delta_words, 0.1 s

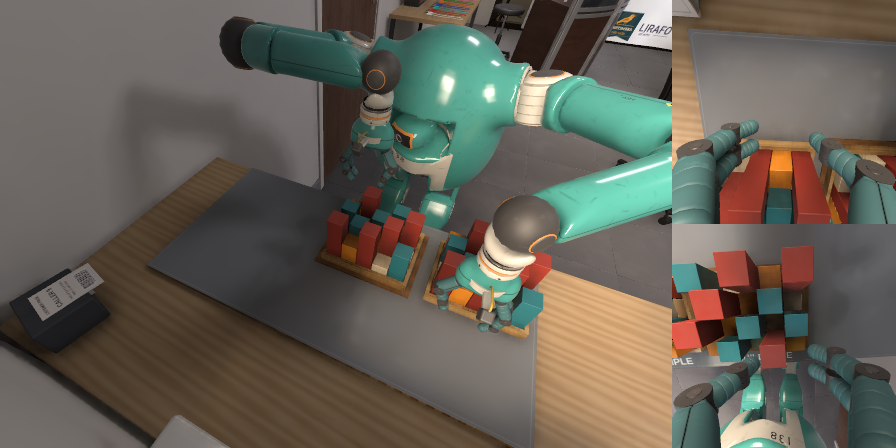R 81 451 569, -1 100 0, -90 -1 43, 52, tips 0 -35 145, 12 34 146, -12 34 146. L 243 514 266, 0 100 0, -91 0 42, 54, tips 0 36 145, 12 -35 147, -12 -35 146. Base. Camera 1406, 2 73 68, 100 -2 0

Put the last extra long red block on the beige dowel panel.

R left 37 up 32 near 5 tipright 1 open 3t500499500i500501500m500501500 L right 0 open 1t500500500i500500500m500500500 B500500500
